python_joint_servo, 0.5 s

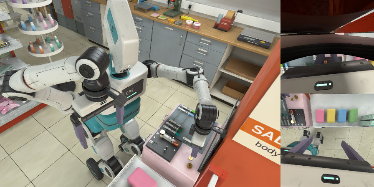R joints -9 143 46 82 -36 115 -148, 336 -284 307, 0 0 -100, 0 -100 0, 128. L joints 108 9 -92 63 -80 97 -110, 552 49 61, 8 3 -100, 27 -96 0, 20. Torso joints 215. Base. Camera 645 -452 785, -51 54 -67, 69 72 6
right.servo_j([-0.161, 2.498, 0.797, 1.430, -0.622, 2.003, -2.581])
right.gripper.move(0.128)
left.servo_j([1.881, 0.164, -1.601, 1.105, -1.392, 1.699, -1.922])
left.gripper.move(0.020)
torso.move(0.215)
base.move(0.000, 0.000, 0.000)

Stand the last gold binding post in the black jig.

left.servo_j([1.845, 0.186, -1.615, 1.159, -1.416, 1.653, -1.886])
